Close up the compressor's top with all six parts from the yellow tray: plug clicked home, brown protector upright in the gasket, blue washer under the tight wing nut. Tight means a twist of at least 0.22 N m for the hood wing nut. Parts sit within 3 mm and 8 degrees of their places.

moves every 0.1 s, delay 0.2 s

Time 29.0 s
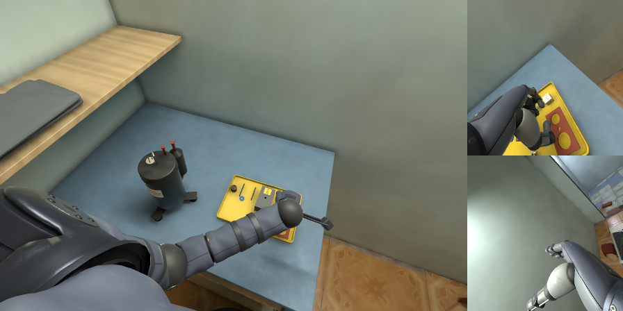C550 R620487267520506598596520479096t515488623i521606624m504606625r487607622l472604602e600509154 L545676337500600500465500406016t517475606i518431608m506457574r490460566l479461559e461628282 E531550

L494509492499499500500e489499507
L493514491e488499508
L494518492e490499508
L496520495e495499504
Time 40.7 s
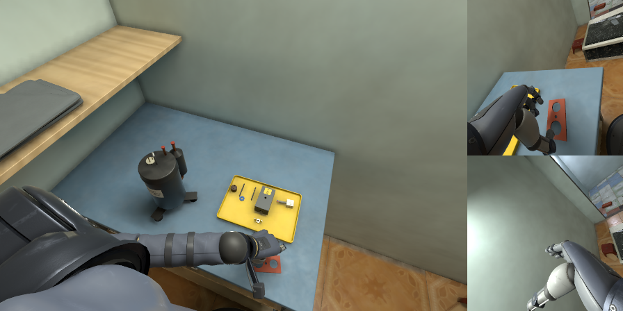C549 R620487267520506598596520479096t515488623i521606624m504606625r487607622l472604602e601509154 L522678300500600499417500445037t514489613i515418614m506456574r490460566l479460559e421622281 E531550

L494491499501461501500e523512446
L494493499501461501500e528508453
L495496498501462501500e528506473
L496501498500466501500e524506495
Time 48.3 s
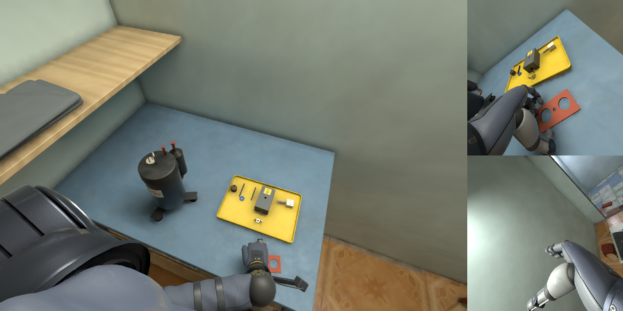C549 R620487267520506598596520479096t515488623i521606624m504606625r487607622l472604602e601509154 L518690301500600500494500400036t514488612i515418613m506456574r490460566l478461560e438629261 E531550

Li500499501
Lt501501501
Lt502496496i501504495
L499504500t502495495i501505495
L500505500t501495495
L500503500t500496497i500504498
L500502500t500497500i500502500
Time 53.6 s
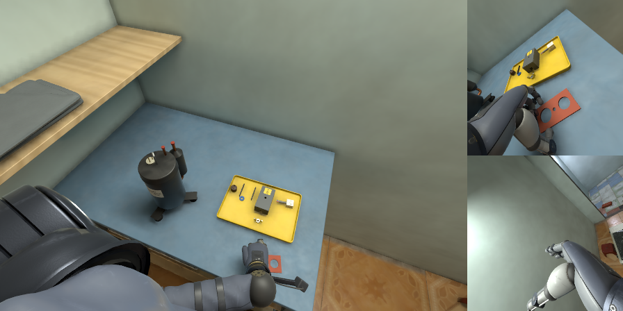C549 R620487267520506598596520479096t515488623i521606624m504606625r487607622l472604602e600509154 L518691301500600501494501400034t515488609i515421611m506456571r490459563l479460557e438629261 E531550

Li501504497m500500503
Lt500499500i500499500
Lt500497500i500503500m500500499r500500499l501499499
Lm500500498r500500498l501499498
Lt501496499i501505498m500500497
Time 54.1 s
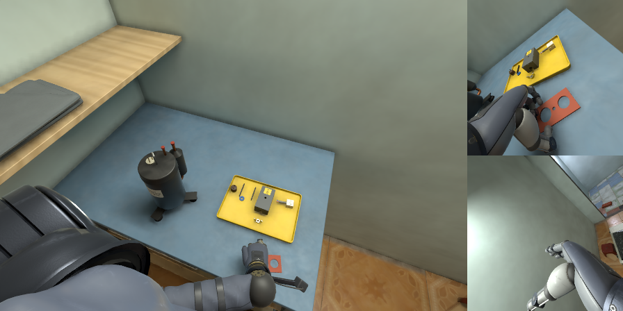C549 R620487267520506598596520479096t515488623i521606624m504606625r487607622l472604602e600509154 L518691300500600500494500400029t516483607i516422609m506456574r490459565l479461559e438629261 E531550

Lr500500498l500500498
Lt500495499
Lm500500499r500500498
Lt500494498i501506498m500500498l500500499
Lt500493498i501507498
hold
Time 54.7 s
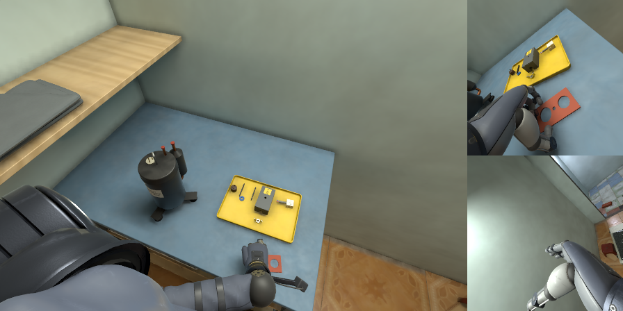C549 R620487267520506598596520479096t515488623i521606624m504606625r487607622l472604602e600509154 L518691300500600500494500400029t516483607i516422608m506456571r490459563l479461557e438629261 E531550

Lt500492498i501510498m500500499r500499499l500499499
hold
Lt499491498i501511497m500500498r499499498l500499498
Lt500490497
Lt500489497i502512496
hold
Lt500488497i502514496m500500499r500500499l501500499
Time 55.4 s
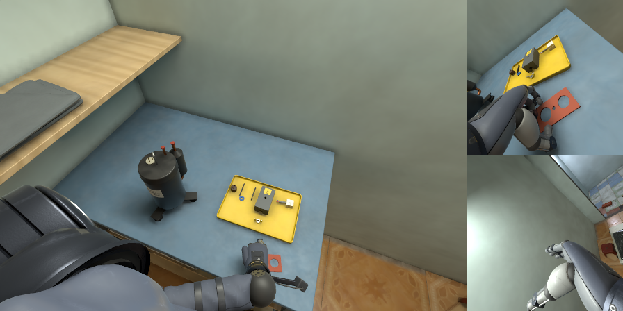C549 R620487267520506598596520479096t515488623i521606624m504606625r487607622l472604602e600509154 L518691300500600500494500400028t517482607i516422608m506456567r490458560l478459554e438629261 E531550

hold
Lt500487496i502515495m500500499r500499498
hold
Lt500485496i503516495m500499499l500500499
hold
Lt500484495i503517494m500499498r500500499
hold
Lt500483494i502519493l500499499
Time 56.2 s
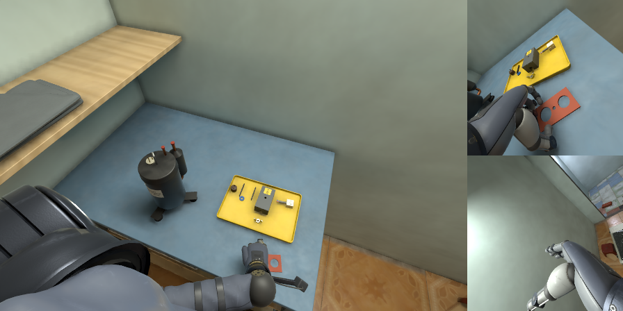C549 R620487267520506598596520479096t515488623i521606624m504606625r487607622l472604602e600509154 L518691300500600500494500400029t517482607i517422608m506455566r490458558l478459553e438629261 E531550

L499499500
L499496500t500482494i502520493m500500499r500499499l500499499
L499488500
L500480501
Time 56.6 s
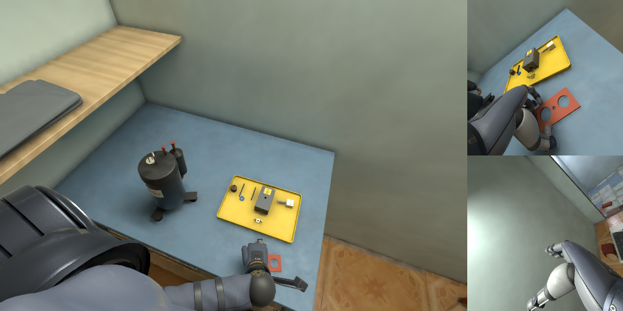C549 R620487267520506598596520479096t515488623i521606624m504606625r487607622l472604602e600509154 L518690300500600500494500400029t517482608i516422608m506455564r490458557l478458552e437629261 E531550

L499471501
L497463504500501499500
L491456515501502498500e487498511
L484453526502502498500e482496518
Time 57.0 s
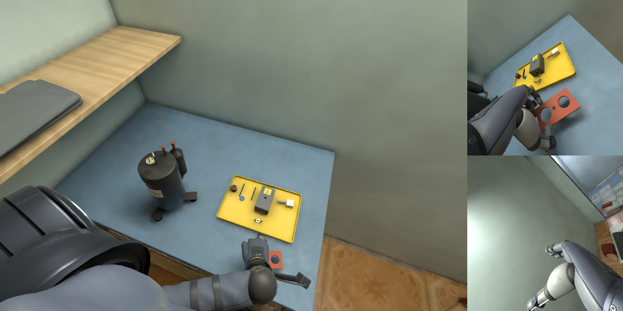C549 R620487267520506598596520479096t515488623i521606624m504606625r487607622l472604602e600509154 L517678301500600500494500400029t516482608i516422608m506455563r490457557l478458551e435629260 E531550

L478453534503502497500e478494522
L474454538503503497500e475491524
L472456540505503497500e473488526
L471457540506503497500e470485527
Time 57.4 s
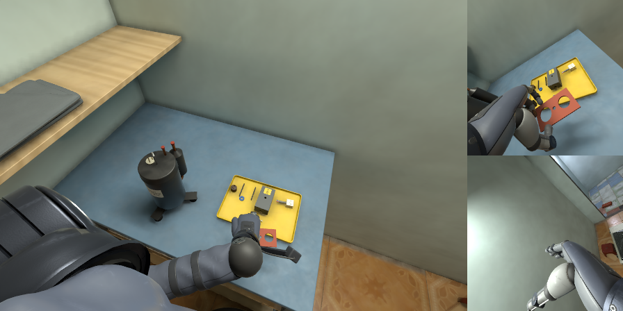C550 R620487267520506598596520479096t515488623i521606624m504606625r487607622l472604602e600509154 L510660313504600504491504401029t516482608i516422608m506455563r490457557l478458551e429627266 E531550

L470459539507504498500e468481527
L468459539507504499500e465476527
L464461538507505500500e461470525
L460463535506506501500e456463522
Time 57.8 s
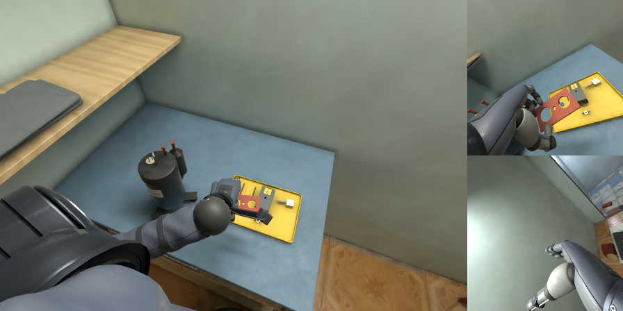C549 R620488267520506598596520479096t515488623i521606624m504606625r487607622l472604602e600509154 L497641331508599512485513402029t516482608i516422608m506455563r490457557l478458551e416621278 E531550

L456466531504506503500e453453519
L456469526502506504500
L459475520500505504500
L462481515498505505500
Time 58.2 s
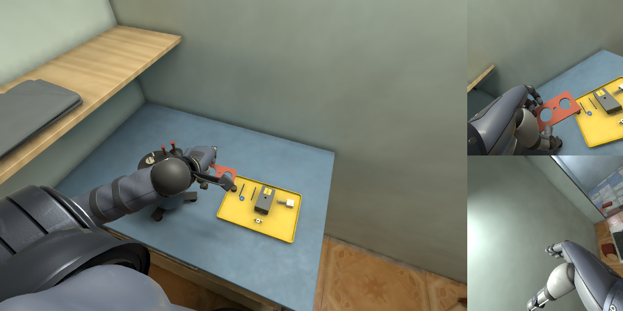C550 R620487267520506598596520479096t515488623i521606624m504606625r487607622l472604602e601509154 L477624347506598519475520405029t516482608i516422608m506455563r490457557l478458551e392598289 E531550

L466485512497505504500
L467488511496504503500
L464490511495504503500
L460490512495504503500
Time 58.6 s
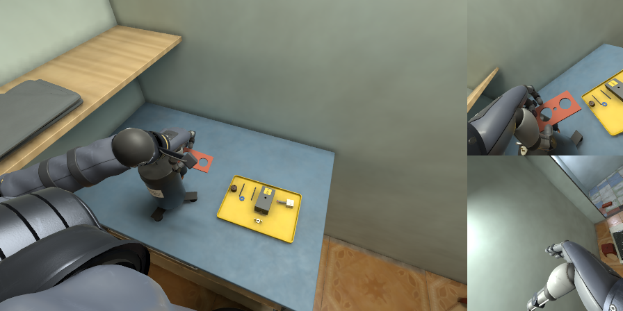C550 R620487267520506598596520479096t515488623i521606624m504606625r487607622l472604602e601509154 L463618352503599515467515407029t516482608i516422608m506455563r490457557l478458551e382584288 E531550

L454491514494505502500
L450493514492506501500
L455498513493505500500
L466504511496504500500e501505491
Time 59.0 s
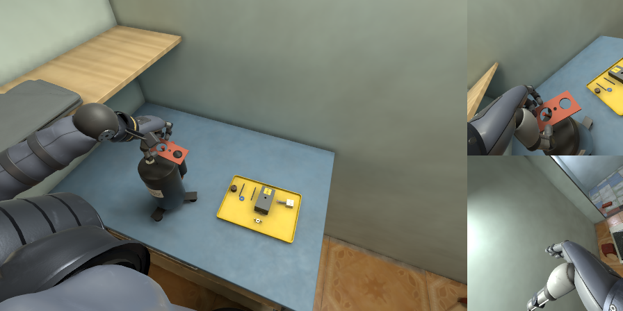C549 R620487267520506598596520479096t515488623i521606624m504606625r487607622l472604602e601509154 L444614357500600506460505408029t516482608i516422608m506455563r490457557l478458551e377579278 E531550

L481508506498503500500e504510495
L493509502499502500500e504510497
L499506500
hold
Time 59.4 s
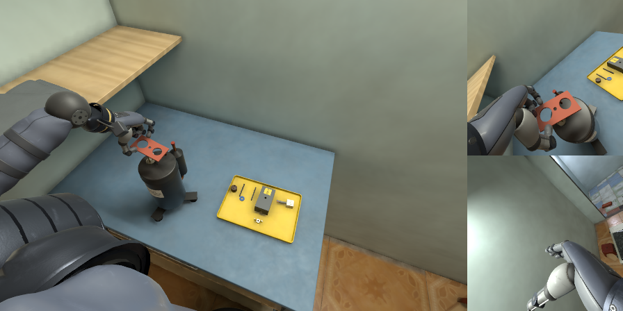C550 R620487267520506598596520479096t515488623i521606624m504606625r487607622l472604602e601509154 L432616360501600499455500411029t516482608i516422608m506455563r490457557l478458551e378582273 E531550

hold
L500500500
L500501500499500499500t499482493m500500499r500500499
L500503501498501496500
L500506501496501493500
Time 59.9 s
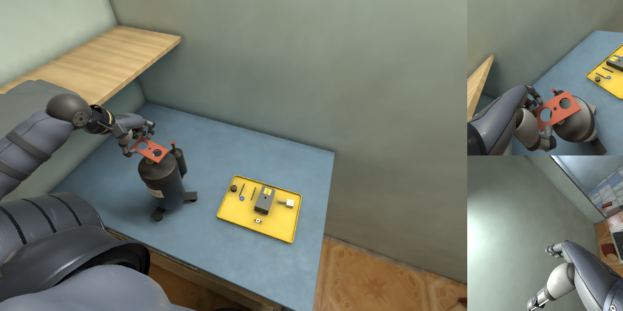C549 R620487267520506598596520479096t515488623i521606624m504606625r487607622l472604602e601509154 L432617360501600499455500411029t516482608i516422608m506455563r490457557l478458551e378582273 E531550

L500507501495501491500
L500507500495501491500
L500507500496501491500
L500508501496501492500
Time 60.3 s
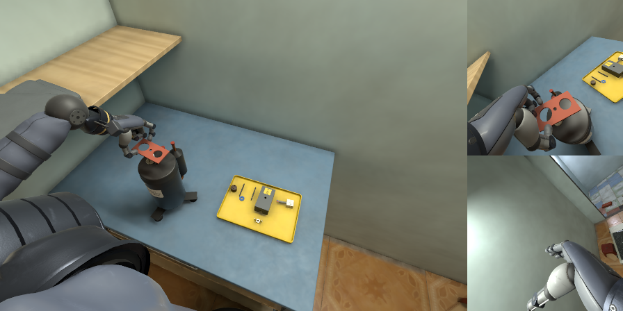C550 R620488267520506598596520479096t515488623i521606624m504606625r487607622l472604602e600509154 L432619360511599493453499412028t516482608i516421609m506455562r490457556l478458551e379584273 E531550

L500510500
L500513500
L500514500
L500514500
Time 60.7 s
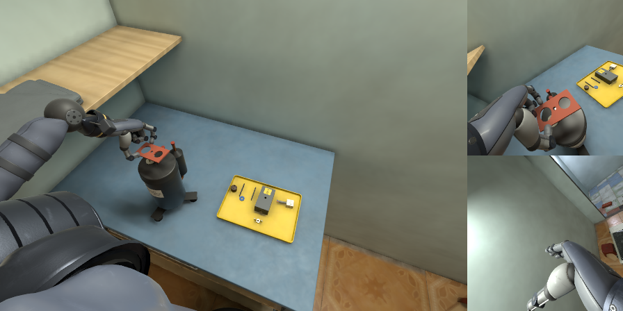C550 R620487267520506598596520479096t515488623i521606624m504606625r487607622l472604602e601509154 L433623360520597489452499412028t516482608i516421609m506455562r490457556l478458551e380586273 E531550

L500514500
L500514500
L500513500
L500511500
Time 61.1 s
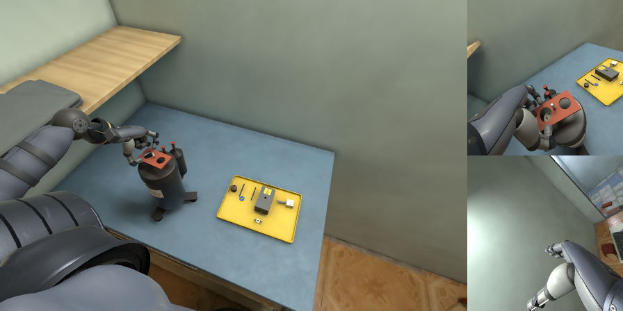C550 R620487267520506598596520479096t515488623i521606624m504606625r487607622l472604602e600509154 L433629360520597488452499412028t516482608i516421609m506455562r490457556l478458551e380587272 E531550

L500508500
L500506500
L500505500
L500504501
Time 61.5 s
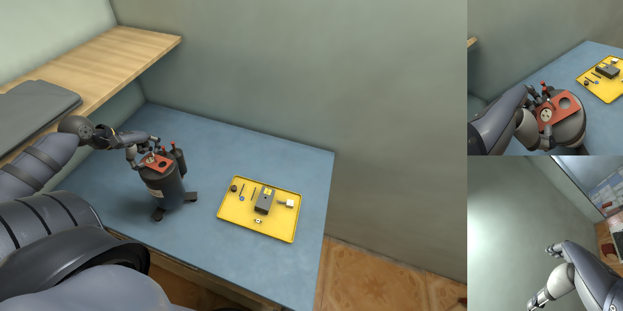C549 R620487267520506598596520479096t515488623i521606624m504606625r487607622l472604602e601509154 L433633360520597489452499412028t516482608i516421609m506455562r490457556l478458551e381588272 E531550

hold
hold
L500500501
hold
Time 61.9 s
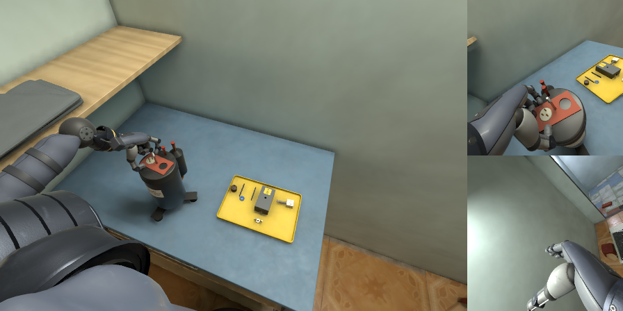C549 R620488267520506598596520479096t515488623i521606624m504606625r487607622l472604602e600509154 L433635361520597489452500412028t516482608i516421609m506455562r490457556l478458551e381589272 E531550

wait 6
Lt500484495i503518494
Lt500492497i502509498
Lt500501500i500500501
L500500500t500502500i499498503
Lt500503502i499496505
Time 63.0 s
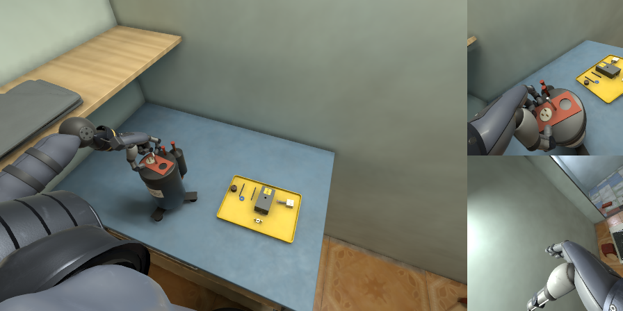C549 R620487267520506598596520479096t515488623i521606624m504606625r487607622l472604602e600509154 L433634361520597489452500412029t515482608i516422609m506455562r490457556l478458551e381589272 E531550

Lt499504504i500497506
Lt499504505i500495507
Lt499502503i499494506
Lt500501501i499493505
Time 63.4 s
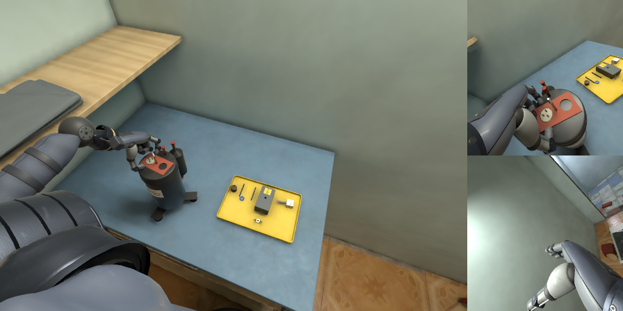C549 R620487267520506598596520479096t515488623i521606624m504606625r487607622l472604602e601509154 L433634361520597489452500412034t515487612i516421614m506455562r490457556l478458551e381589272 E531550

Li499492504
Li500491503
Li500490502
Li500489501
L500503500i500488501
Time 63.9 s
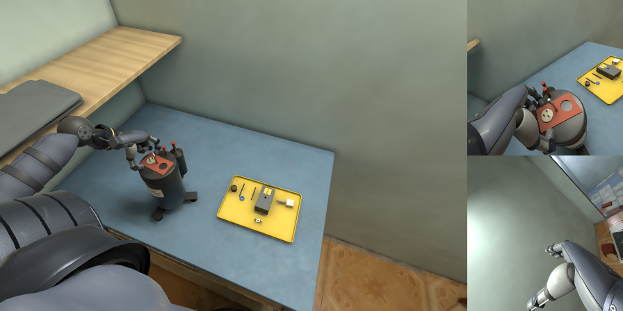C549 R620488267520506598596520479096t515488623i521606624m504606625r487607622l472604602e601509155 L433633361520597490452501412035t515488613i515420618m506455562r490457556l478458551e381589272 E531550

L500498500
L500489501
L500479501t500502502i500501499m500500501r500500501l500500501
L500474499i500507496m500501505r500500503l501502503
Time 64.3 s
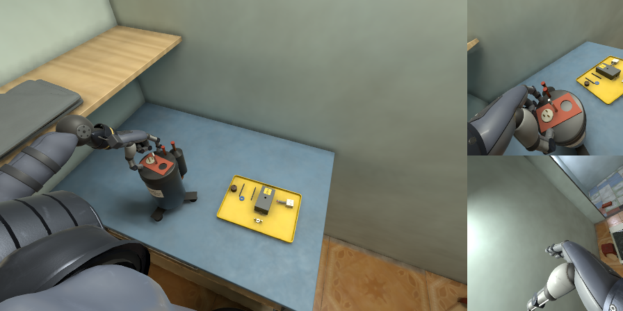C549 R620487267520506598596520479096t515488623i521606624m504606625r487607622l472604602e600509154 L433632360520597489452500412041t515488613i515409619m506455562r490457556l478458551e381588271 E531550

L501474498i500508496m500501506r500501504l501502505
L501479499t500501500m500500506r500502507
L500486501m500500506l500500502
L500493501m500500505r500500503l500500502
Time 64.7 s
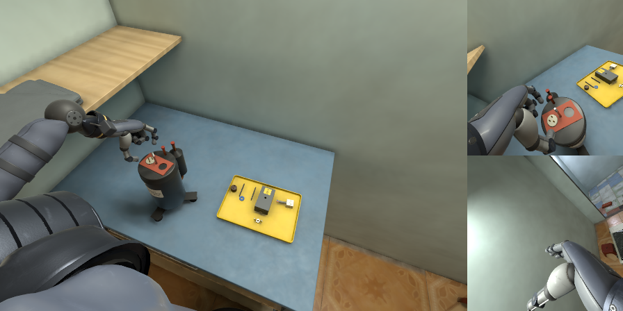C549 R620487267520506598596520479096t515488623i521606624m504606625r487607622l472604602e600509154 L433621360520597489452500412038t515489614i515416615m506456567r490458560l478460555e380586273 E531550

Lm500501504r500500502
Lr500500502l500500502
hold
Lm500500501
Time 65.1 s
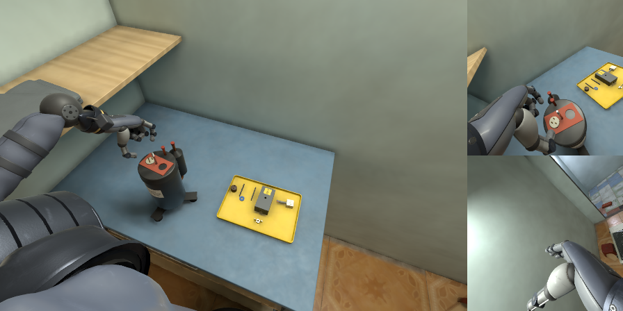C550 R620487267520506598596520479096t515488623i521606624m504606625r487607622l472604602e601509154 L433618360520597489452499412038t515490614i515417615m506457574r490459565l478460558e379585273 E531550

Lt500501501i500498502m500500502
Lt501506506i501492507m499498516l501500501
Lt501513509i504484510m499483537
Lt497518508i506483507m499452547l501501501
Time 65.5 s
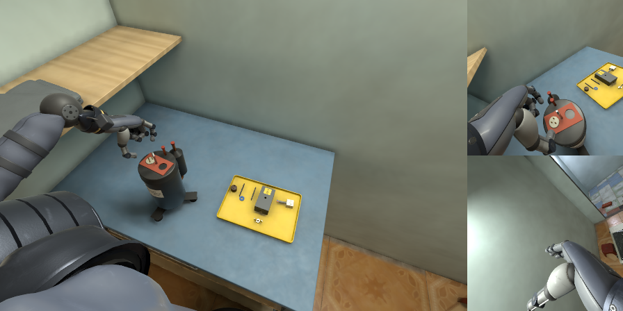C550 R620487267520506598596520479096t515488623i521606624m504606625r487607622l472604602e600509154 L433618360520597489452499412041t515491616i515414618m506457578r490459566l478460559e379585274 E531550

Lt500515503i506488502m501441534r500501500
Lt501509500i505495500m501458514
Lt501504499i503497500m501478501
Lm501491500
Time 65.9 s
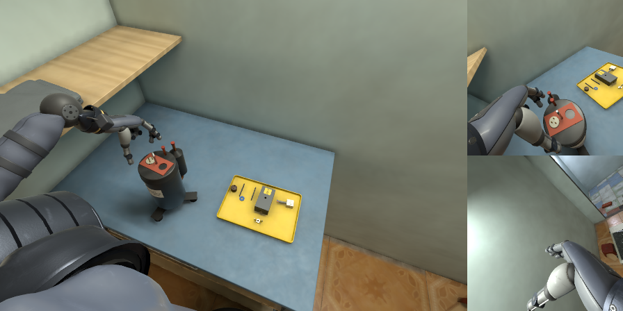C549 R620487267520506598596520479096t515488623i521606624m504606625r487607622l472604602e601509154 L433618360520597489452499412096t515510623i522396624m506402626r490460566l479461559e379585274 E531550

hold
Lt500501500m500498500
hold
hold
L502500500t500499500i500501500m500501500
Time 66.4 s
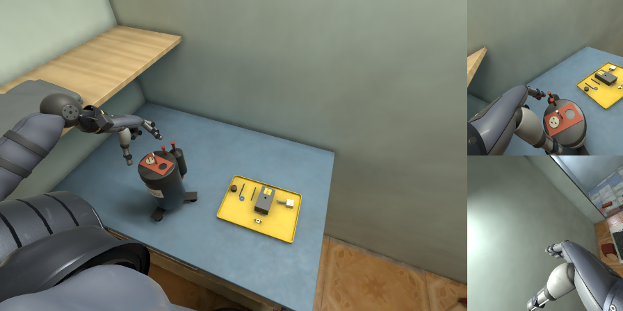C550 R620487267520506598596520479096t515488623i521606624m504606625r487607622l472604602e601509154 L433618360520597489452499412096t515512623i524396625m507394626r490460566l479461559e379585274 E531550

L512500498501500500500t500491502i500509501m500509500
L526500496504500502500t500489501i500511500m500512500
L542496493509499505500t500485501m500512500
L553491491513497506500t500488500m500512500
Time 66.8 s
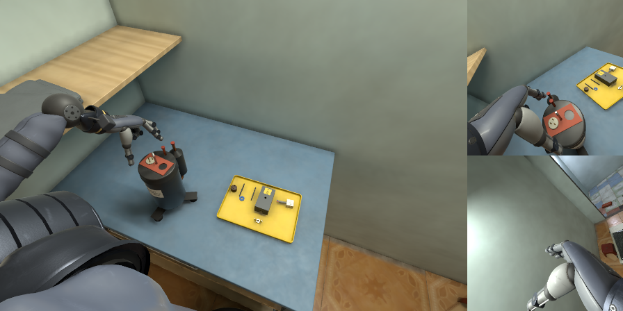C550 R620487267520506598596520479096t515488623i521606624m504606625r487607622l472604602e601509154 L437619360519598490452500412092t515508624i523404627m506399625r490460566l479461559e380585274 E531550

L557492490515497505500t500489500i500506499m500512500
L555496490516497503500t500488500i500512500m500512500
L549500492515497502500t500488500i500512500m500512500
L543504494512498500500t500489500i500512500m500511500
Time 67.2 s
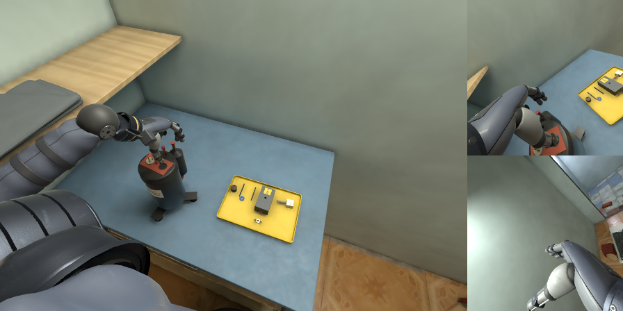C549 R620487267520506598596520479096t515488623i521606624m504606625r487607622l472604602e600509154 L456616357512599507454511412068t515494624i523409625m506412625r490460566l479461559e381586279 E531550

L540509495510498498500t500498500i500505500m500505500
L540513496508498497500t500498500i500505500m500503500
L546519496507498496500t500501500i500501500
L553526496505498494500t501491499i500504500m500505499r500500499l500500499
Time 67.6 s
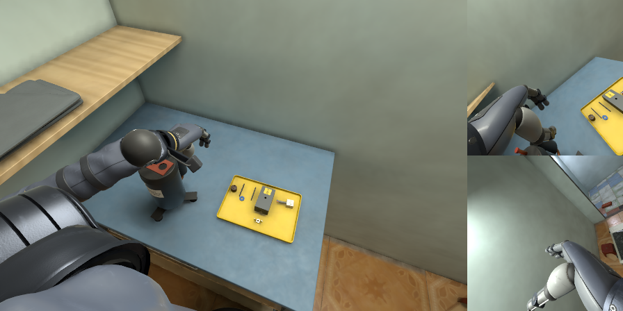C550 R620487267520506598596520479096t515488623i521606624m504606625r487607622l472604602e601509154 L478619355511596527458529414043t515482625i523424625m506425625r490460566l479461559e393601287 E531550

L556532497501498493500t500497500i500502500m500501500r500500501l500500501
L556535498498498494500t500491499i500505500m500504499r500500499l500500499
L555537499494497495500t500502500i501500500m500498500r500500501l500500501
L554539499491497497500t500502500i500499500
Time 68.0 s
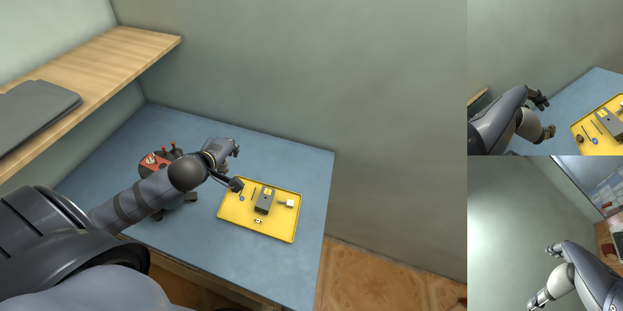C549 R620487267520506598596520479096t515488623i521606624m504606625r487607622l472604602e600509154 L498628354517593532463536414035t515478624i523427625m506428625r490460565l479461559e410616285 E531550

L554540500489497500500i500498500e556515506
L554539500487497502500
L555539500486496506500e559501522
L556539499486496509500e556490537
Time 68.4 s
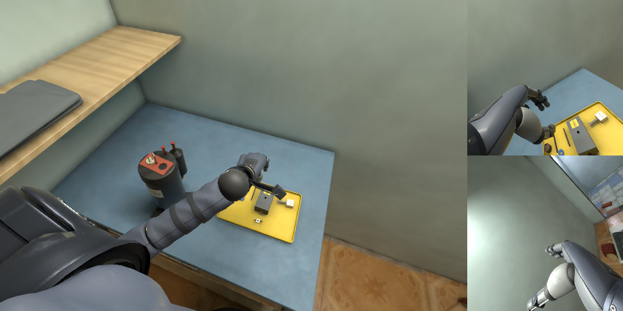C549 R620487267520506598596520479096t515488623i521606624m504606625r487607622l472604602e600509154 L526647353519596519469525408037t515479624i524427625m506427625r490460566l479461560e442627286 E531550

L549538500489495511500e552484538
L538538500492495511500e550485522
L521535499496497507500e533492505
L507529498499499502500e513498498
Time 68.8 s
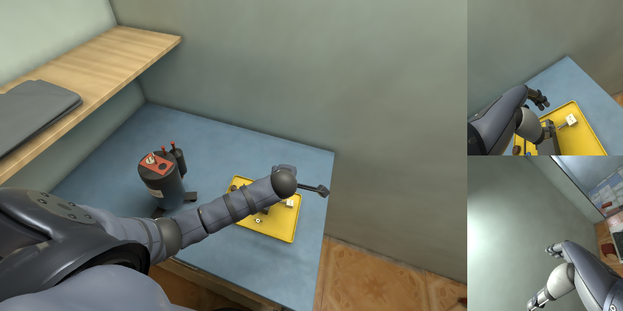C550 R620488267520506598596520479096t515488623i521606624m504606625r487607622l472604602e600509154 L548664352504600502474503404037t515479624i523427625m506427625r490460566l479461560e466621299 E531550

L499518499
hold
hold
hold
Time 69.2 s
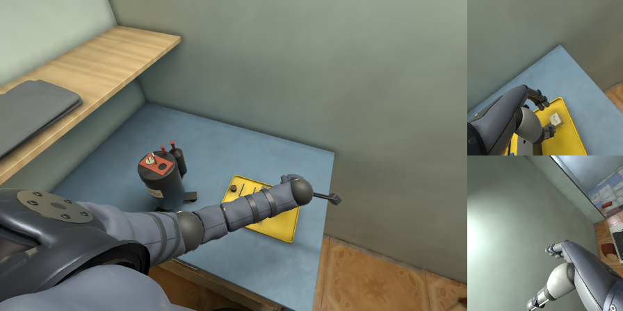C549 R620488267520506598596520479096t515488623i521606624m504606625r487607622l472604602e600509154 L551675352500600500475500403037t515479624i523427625m506427625r490460566l479461560e469621298 E531550

L499504500
L499509499
L499514499
L500517500
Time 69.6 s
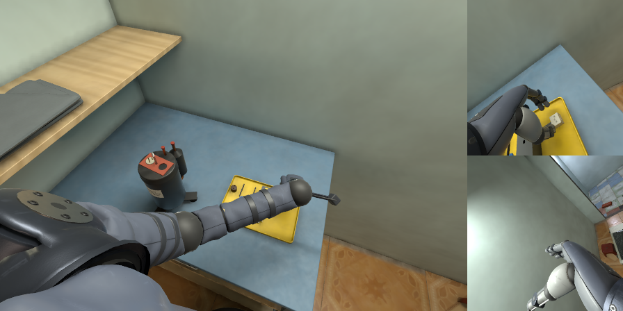C550 R620488267520506598596520479096t515488623i521606624m504606625r487607622l472604602e600509154 L551676352500600500475500403037t515479624i523427625m506427625r490460566l479461560e469621298 E531550

L500515500
L500511500
L500507500
L500505500
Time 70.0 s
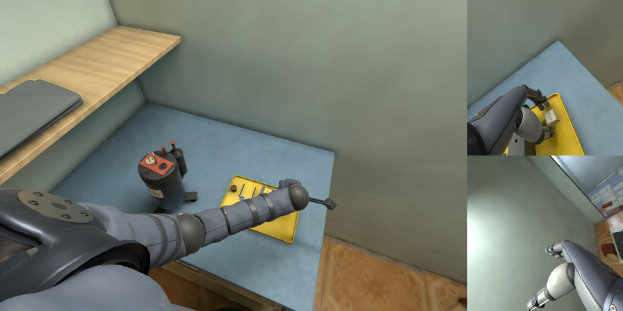C550 R620488267520506598596520479096t515488623i521606624m504606625r487607622l472604602e601509154 L551682352500600500475500403037t515479624i523427625m506427625r490460566l479461560e470621297 E531550

L500503500
L500502500
hold
hold
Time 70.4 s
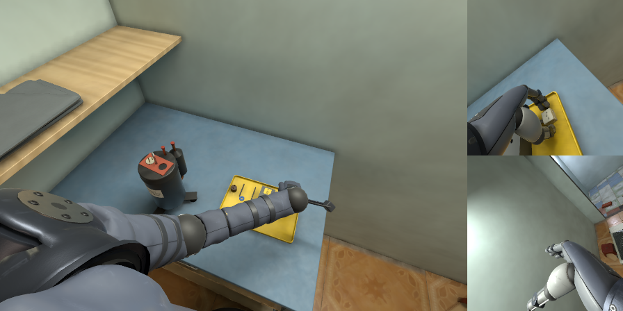C549 R620488267520506598596520479096t515488623i521606624m504606625r487607622l472604602e600509154 L551684352500600500475500403037t515479624i523427625m506427625r490460566l479461560e471621297 E531550

hold
Lt500495500i500505500m500504500
hold
Lt500495500i500505500m500504500
Lt500496500i500505500m500504500
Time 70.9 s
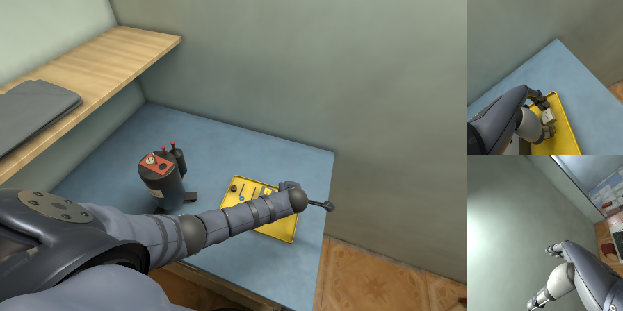C549 R620488267520506598596520479096t515488623i521606624m504606625r487607622l472604602e600509154 L551685352500600500475500403033t515477624i524429626m506428625r490460566l479461560e471621297 E531550

Lt500496500i500505500m500504500
Li500505500m500504500
Lt500501500i500501500m500504500
Lt500499500i500502500m500499500
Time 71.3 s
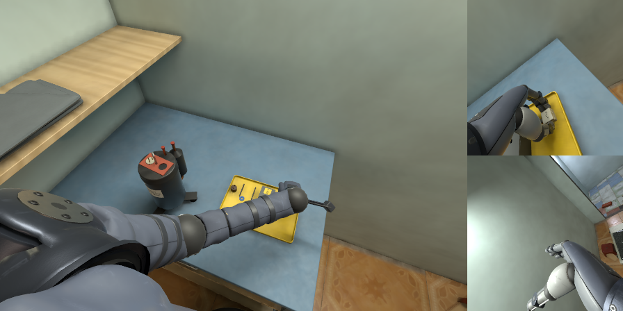C550 R620488267520506598596520479096t515488623i521606624m504606625r487607622l472604602e600509154 L551685352500600500475500403025t515473624i524434626m506433625r490460566l479461560e471621297 E531550

Lt501486496i499507498m500505498r500500498l500500499
Lt503472491i498514496m500510496r500500497l501500497
Lt504465485i497518493m499516493
Lt504467486r500500497l501499497
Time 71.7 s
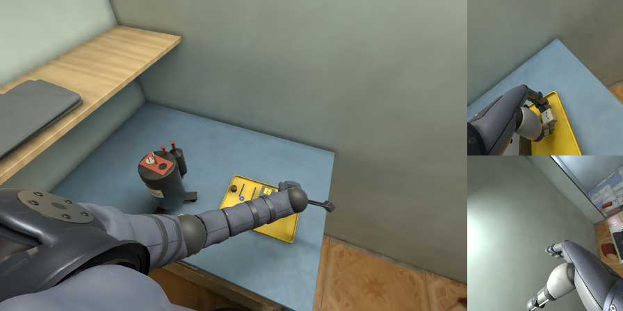C549 R620488267520506598596520479096t515488623i521606624m504606625r487607622l472604602e600509154 L551685352500600500475500403022t515472624i524436626m506434625r490460566l479461559e471621297 E531550

Lt504467486i497520493m499516493r500500497l501500497
Lr500500497
Lr500500497l500500498
hold
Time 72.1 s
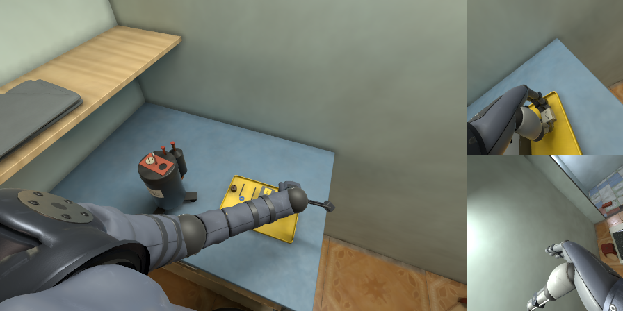C549 R620488267520506598596520479096t515488623i521606624m504606625r487607622l472604602e600509154 L551685352500600500475500403020t515470624i523436626m506435625r490460562l479460556e471621297 E531550

Lr500499497l500500498
L500499500
L500496500l500499498
L499490500
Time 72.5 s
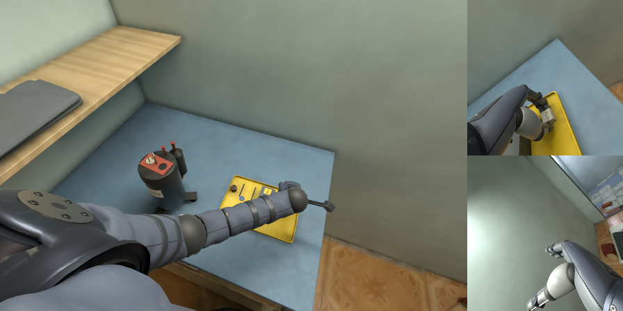C550 R620488267520506598596520479096t515488623i521606624m504606625r487607622l472604602e600509154 L551685352500600500475500403020t515470624i523436626m506435625r491460559l479461553e471621297 E531550

L499485500r499499499
L499477500
L498468500l500499499
L492460501501500499500r500499499
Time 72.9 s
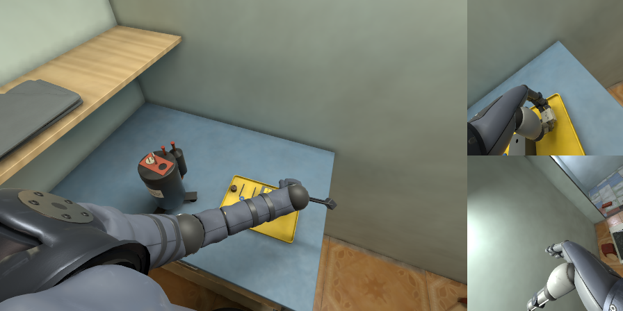C550 R620488267520506598596520479096t515488623i521606624m504606625r487607622l472604602e600509154 L551678352500600500475500403020t515471624i523436626m506435625r490459557l479460552e469622297 E531550

L482454503503501497500e474500510
L473449503504501496500e463498514
L466447502505501495500e460497511
L462448500506501495500e459497507
